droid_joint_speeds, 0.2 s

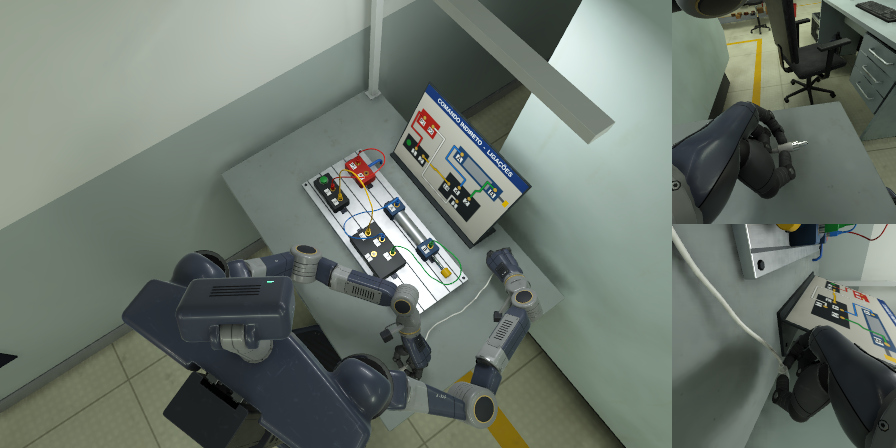R joints 59 62 -77 54 109 -48 -124, 656 -381 38, 70 -13 -70, 19 98 0, 2, tips 17 34 106, 18 58 108, 6 44 63, -10 41 56, -22 41 51. L joints -32 51 -55 60 80 -70 -20, 203 -281 33, -49 9 -87, 20 98 0, 1, tips 17 -35 106, 20 -57 108, 7 -45 63, -10 -42 56, -22 -42 51. Torso joints 593. Base. Camera 40 -230 1382, 30 24 -92, 55 -84 -4

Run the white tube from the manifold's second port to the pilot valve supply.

[0.23, 0.39, -0.12, 0.61, -0.21, -0.06, 0.90, 1.00, 0.000, -0.005, 0.000, 0.000, 0.000, 0.000, 0.000, 0.000, 0.000, -0.005, 0.009, -0.003, 0.000, 0.000, 0.000, 0.14, 0.28, 0.02, 0.44, -0.05, -0.28, 0.50, 1.00, 0.000, 0.000, 0.000, 0.000, 0.000, 0.000, 0.000, 0.000, 0.000, 0.002, -0.004, -0.005, 0.000, 0.000, 0.000, -0.004, 0.000, 0.000, 0.00]
